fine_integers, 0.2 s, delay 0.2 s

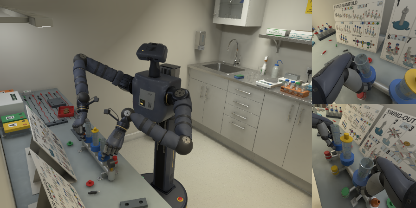R 508 -90 104, -13 38 -91, 95 31 0, 32, tips 15 15 124, 15 80 125, 7 43 69, -10 40 62, -21 40 56. L 559 114 104, 22 -34 -91, -84 -54 0, 34, tips 15 -13 125, 15 -79 126, 6 -44 73, -10 -40 65, -21 -39 59. Base. Camera 1217 929 793, -73 -57 -38, -63 78 4
50757,-8975,10389,-16296,-22533,-3407,3163,1454,1513,12422,1521,8032,12523,668,4321,6923,-959,3999,6202,-2075,3996,5582,55934,11433,10412,25368,-13954,5371,3369,1486,-1276,12454,1487,-7921,12568,642,-4371,7285,-1014,-4042,6517,-2139,-3949,5860,0,0,0

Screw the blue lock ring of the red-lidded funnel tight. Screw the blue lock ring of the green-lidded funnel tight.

50313,-8949,10245,-21356,-18579,-4450,1663,1654,3113,12222,1687,6148,12219,669,4322,6518,-956,3999,5803,-2086,4020,5298,56124,11574,10257,20961,-18944,4330,1801,1623,-3210,12156,1675,-6087,12266,642,-4370,6866,-1012,-4037,6096,-2026,-4051,5477,6,0,-4
